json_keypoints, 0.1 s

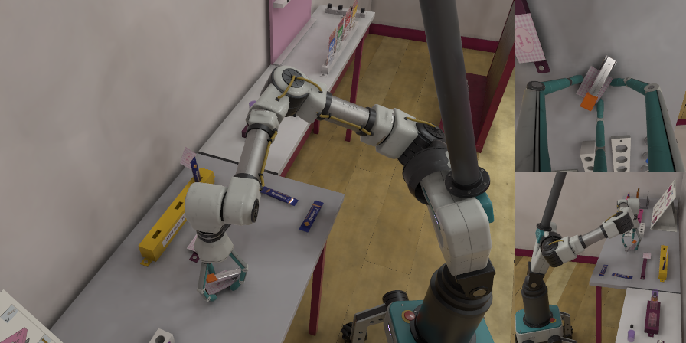R 659 75 12, 0 0 -100, -47 88 0, 55, tips 0 -45 200, 25 14 199, -25 14 199. Base. Camera 550 690 947, 1 -74 -68, -100 3 -4
{"arm": {"points": [658.9, 74.6, 131.8, 676.4, 41.7, 11.7, 641.2, 108.3, 12.0], "thumb": [0.0, -44.7, 199.7], "index": [25.0, 14.2, 199.4], "middle": [-24.8, 14.5, 199.4]}, "base": [0.0, 0.0, 0.000]}

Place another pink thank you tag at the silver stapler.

{"arm": {"points": [658.2, 74.2, 139.7, 677.4, 39.2, 19.5, 638.3, 110.2, 19.9], "thumb": [0.0, -47.7, 199.7], "index": [28.0, 16.2, 199.4], "middle": [-28.8, 16.5, 199.4]}, "base": [0.1, 0.0, 0.000]}
